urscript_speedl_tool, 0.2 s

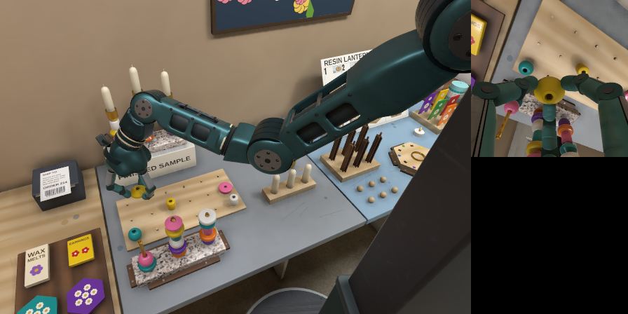R -228 584 500, 0 100 1, 91 -1 42, 33, tips 0 -25 151, 22 12 152, -22 13 152. Base. Camera 730, 2 68 73, 100 -3 0

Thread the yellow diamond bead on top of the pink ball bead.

speedl(in_tool([-0.222, -0.047, -0.091, 0.02, 0.03, -0.47]), a=5)
rq_move(223)
set_thumb([0.000, 0.000, 0.000])
set_index([0.000, 0.000, 0.000])
set_middle([0.000, 0.000, 0.000])
set_base([0.000, 0.000, 0.00])
